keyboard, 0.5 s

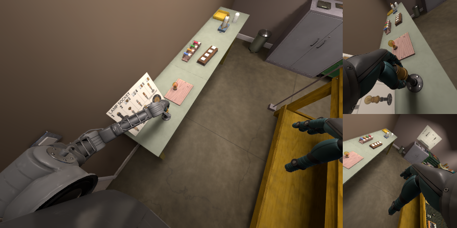R 300 281 49, 0 100 0, 57 0 82, 96, tips 15 -12 123, 21 106 124, 4 106 125, -13 107 122. L -45 766 391, -1 100 0, -31 0 -95, 38, tips 15 -21 124, 24 -75 125, 6 -75 125, -10 -40 63. Base. Camera 1747, 0 90 43, 100 0 0

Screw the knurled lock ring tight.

L> a1 w1 e46 x15 index 0 2 1 middle 0 1 0 ring 0 0 -5
